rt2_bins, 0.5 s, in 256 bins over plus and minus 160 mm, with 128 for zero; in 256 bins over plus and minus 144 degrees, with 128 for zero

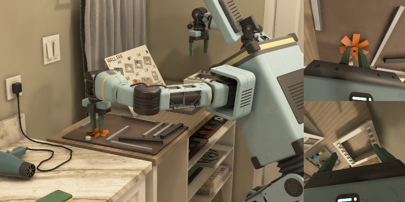R 659 -314 214, 0 0 -100, 0 -100 0, 110. L 497 546 36, -1 0 -100, -96 -28 1, 23. Base. Camera -960 1743 706, 66 -69 -28, -72 -69 0

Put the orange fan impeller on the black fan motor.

0 128 128 128 128 128 128 0 129 109 145 128 128 128 255 128 128 128
